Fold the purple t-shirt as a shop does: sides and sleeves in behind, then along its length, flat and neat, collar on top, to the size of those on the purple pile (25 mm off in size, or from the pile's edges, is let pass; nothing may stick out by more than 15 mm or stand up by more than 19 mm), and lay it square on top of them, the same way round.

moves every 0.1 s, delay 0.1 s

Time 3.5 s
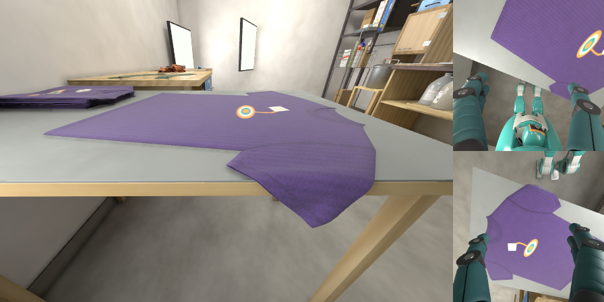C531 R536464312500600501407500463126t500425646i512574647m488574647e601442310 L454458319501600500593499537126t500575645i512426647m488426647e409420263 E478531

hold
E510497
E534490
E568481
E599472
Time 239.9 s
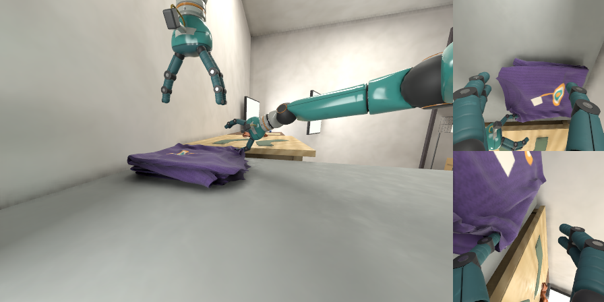C510 R507514413427540555468409524098t500443646i512558646m488558646e594482322 L479484341496600507405494529126t500572646i512429648m488429647e449435271 E472510

R506501496 L502503502t500496501i500502501m500503501
R509500495t500489498 L502503502501500500500t500489502i500508502m500509502
R510498495 L503504502t500499500i500501500m500501500
R510496494t500492498 L503504502t500492501i500506501m500506501
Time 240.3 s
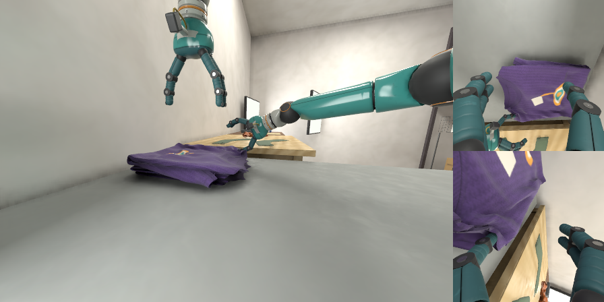C510 R509513411427540555468408524103t500438645i512558646m488558646e596481320 L480485342496600508405494529113t500565648i512434649m488434649e449435271 E472510

R511495494 L504505502t500505498i500495498m500496498
R510494495t500497499 L504505502501500499500t500494501i500503501m500504501
R507496495499499499500t500504500 L504506503t500504498i500498498m500498498
R503497496499498497500t500508501 L503506503501500500500t500497500i500501500m500502500
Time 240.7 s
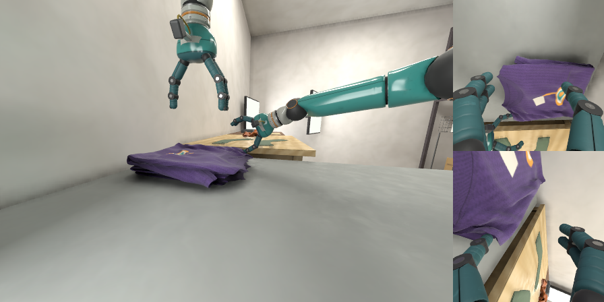C510 R514511409427541555467409525108t500433644i512558646m488558646e601478317 L482487343497600509404495529110t500563648i512435649m488436648e450437272 E472510

R501499497500498494500 L504507503501500500500t500488501i500508501m500508501
R500499498500498492500t500505501 L505508503t500501499i500501499m500501499
R500499498499497491500 L505508504501500499500t500498500i500501500m500502500
R499500498499497490500t500502501i500499500m500499500 L505508504502500499500t500506497i500497498m500498498
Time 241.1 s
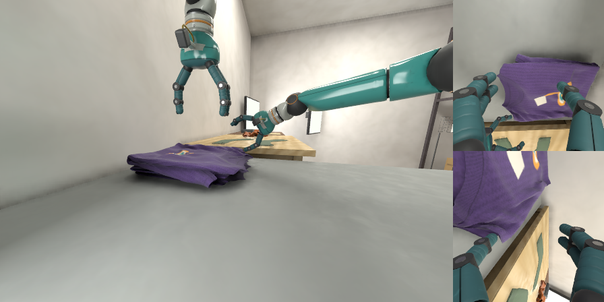C510 R514511408430548553458412524101t500440645i512558646m488558646e601475318 L484490344497600509404495529103t500559648i512439648m488439648e451438272 E472510

R498500498500497490500t500503501i500496501m500496501 L504508504t500500499i500499499m500500499
R497500498500496490500t500502500i500499500m500498500 L504508503501500500500t500492501i500506501m500506501
R498501499499496490500t500504501i500496501m500496501 L504508503t500500499i500499500m500499500
R498501499499497490500t500502500i500499500m500499500 L504507503501500500500t500495500i500503500m500504500
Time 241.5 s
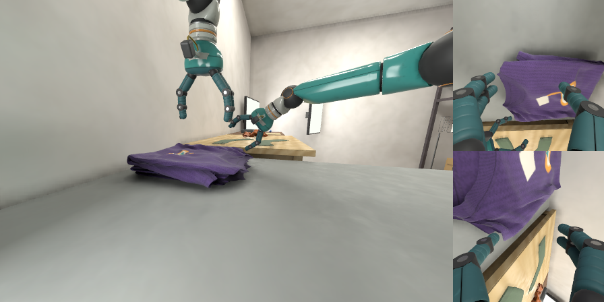C510 R513511407436559548443421522096t500443646i512556647m488555647e597472320 L486494346498599512404495529099t500557647i512440648m488441648e453441273 E472510

R497501499499497490500t500503500i500497500m500497500 L504508503502500499500t500504499i500499499m500499499
R497501499499497490500t500501500i500500499m500500499 L504508503t500499500i500501500m500501500
R497501499499497491500t500503500i500497500m500497500 L503508503t500489501i500508501m500508501
R497501499500497491500t500501500i500500499m500501500e491493505 L504508503501500500500t500500499i500503499m500501499
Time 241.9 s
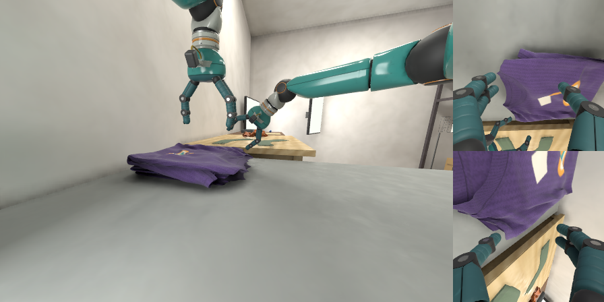C510 R512512406443569545432430520091t500445646i512553647m488553647e594471322 L488497347499599513404495529097t500556646i512441648m488443647e453442274 E472510

R497501499500497490500i500500501 L503508503m500500499
R497500499499497490500t500499500i500499500m500499500 L503508503501500500500t500501499i500499499m500500499
R497501500499497490500t500500499i500499500m500499500 L503509503501501499500t500490501i500505501m500507501
R497501500499498490500i500501500m500501500 L504508503502501499500t500499500i500502500m500502500
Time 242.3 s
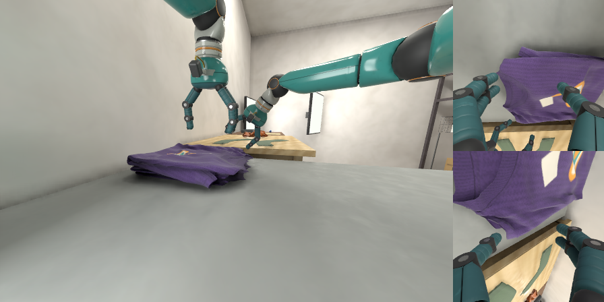C510 R511513406451577542421441517090t500446646i512552647m488553647e589469325 L489501348499599515404495529092t500554646i512444647m488446647e454445274 E472510

R497501500498499491500t500505500i500497500m500497500 L503508503t500495500i500507500m500506500
R496501500497501491500t500502500i500498500m500498500 L503508503t500504499i500501499m500499499
R496501501496502491500t500506501i500495500m500495500 L503509503501500500500t500499500m500501500
R496501500496501490500t500501500i500499500m500498500 L502508503t500503500i500499500m500499500
